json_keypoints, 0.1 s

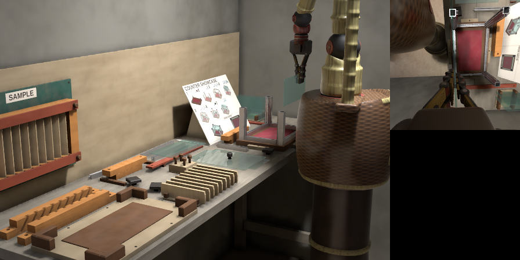R 272 -282 1142, 0 0 -100, 99 -10 0, 3. Base. Camera -363 2242 1556, 41 -88 -25, -91 -42 -1
{"arm": {"points": [272.1, -281.8, 1262.3, 260.7, -280.5, 1142.3, 283.6, -282.9, 1142.3]}, "base": [0.0, 0.0, 0.000]}

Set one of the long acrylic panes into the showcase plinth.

{"arm": {"points": [271.8, -282.4, 1255.8, 261.9, -281.0, 1135.8, 281.8, -283.1, 1135.8]}, "base": [0.0, -0.1, 0.000]}
